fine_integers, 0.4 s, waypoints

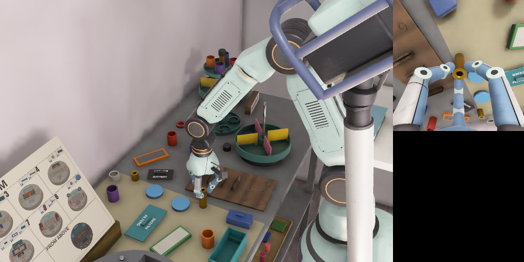R 359 -15 70, 0 0 -100, 87 50 0, 21, tips 0 -16 147, 17 10 147, -18 11 147. Base. Camera -8 947 1025, 30 -76 -58, -94 -35 -3
35942,-1485,6983,15713,27191,-44,2139,0,-1590,14690,1652,1009,14682,-1786,1074,14653,0,0,0

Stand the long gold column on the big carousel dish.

35085,-3899,10337,15730,27233,71,624,0,-935,14386,896,457,14326,-1091,568,14353,-3,-4,0
